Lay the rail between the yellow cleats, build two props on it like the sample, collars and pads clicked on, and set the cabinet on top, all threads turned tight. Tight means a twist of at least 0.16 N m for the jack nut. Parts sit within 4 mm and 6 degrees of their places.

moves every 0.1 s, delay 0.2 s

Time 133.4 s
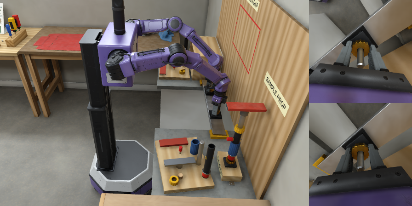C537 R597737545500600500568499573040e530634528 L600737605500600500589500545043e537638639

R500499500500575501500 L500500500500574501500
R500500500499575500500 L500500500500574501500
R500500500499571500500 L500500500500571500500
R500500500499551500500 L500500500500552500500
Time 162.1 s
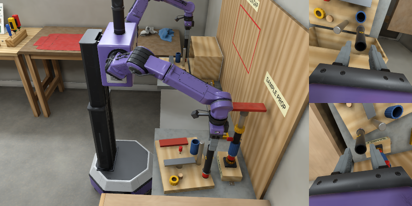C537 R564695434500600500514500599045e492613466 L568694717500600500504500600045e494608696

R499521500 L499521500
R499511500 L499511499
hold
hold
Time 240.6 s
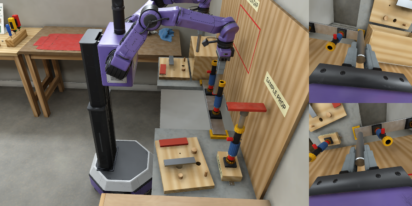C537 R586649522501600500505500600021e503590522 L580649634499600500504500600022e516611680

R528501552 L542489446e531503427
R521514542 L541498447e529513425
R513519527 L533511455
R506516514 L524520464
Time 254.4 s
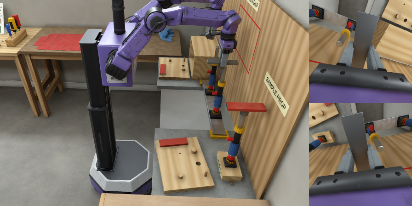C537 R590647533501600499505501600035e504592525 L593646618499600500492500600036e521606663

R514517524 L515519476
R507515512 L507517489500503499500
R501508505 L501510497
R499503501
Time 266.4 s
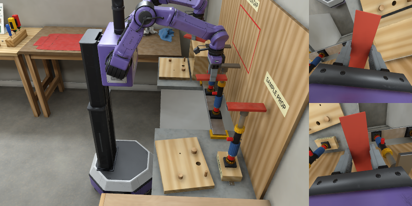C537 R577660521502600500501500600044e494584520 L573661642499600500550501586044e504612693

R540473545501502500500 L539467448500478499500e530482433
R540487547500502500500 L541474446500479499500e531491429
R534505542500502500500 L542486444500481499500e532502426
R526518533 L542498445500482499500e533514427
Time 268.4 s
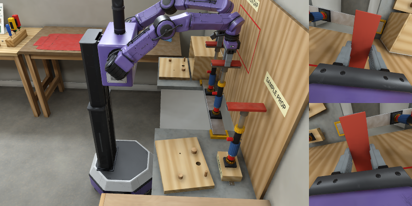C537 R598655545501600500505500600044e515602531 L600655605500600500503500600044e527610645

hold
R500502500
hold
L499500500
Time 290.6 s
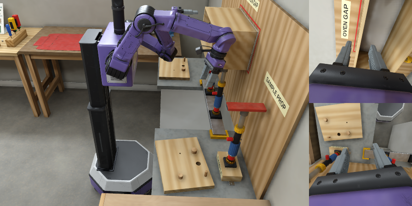C537 R563655498476597494479500598059e494586507 L557606576600500496500600500045e527676618

hold
hold
hold
hold
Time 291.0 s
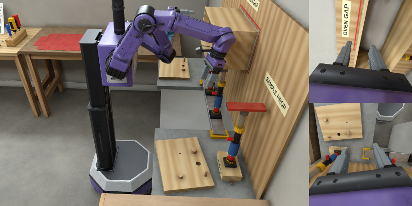C537 R563655498476597494479500598059e494586507 L554606576600501497499600500045e525677614

hold
L501500501
L502502500
hold
L502501500
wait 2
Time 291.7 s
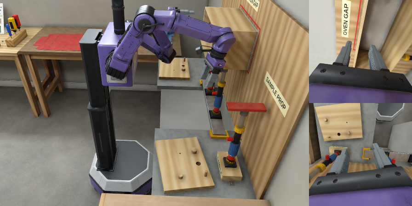C537 R563655498476597494479500598059e494586507 L554606576600501497499600500045e525677614

hold
hold
hold
hold
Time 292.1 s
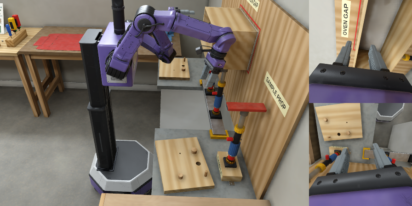C537 R563655498476597494479500598059e494586507 L555606576600501497499600500045e525677615

hold
hold
hold
hold
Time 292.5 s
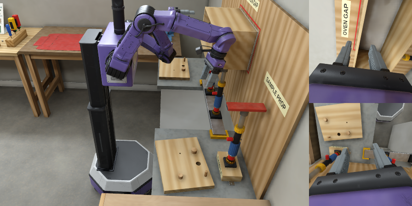C537 R563655498476597494479500598059e494586507 L555606576600501497499600500045e525677615

hold
hold
hold
hold
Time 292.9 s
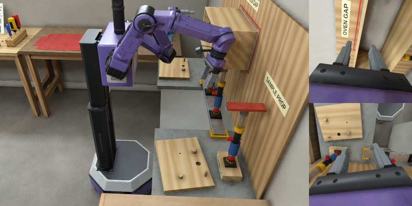C537 R563655498476597494479500598059e494586507 L555606576600501497499600500045e525677615

done
